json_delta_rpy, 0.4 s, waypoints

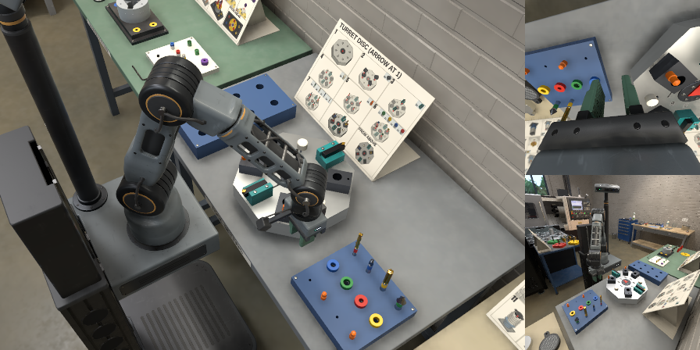R 329 -247 156, 0 0 -100, 1 100 0, 30. Base. Camera -91 -718 1153, 34 52 -78, 85 -52 2

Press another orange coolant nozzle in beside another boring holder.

{"arm": {"position": {"x": -7.1, "y": -106.9, "z": -42.6}, "rotation": {"roll": -0.5, "pitch": 0.0, "yaw": 0.0}}}
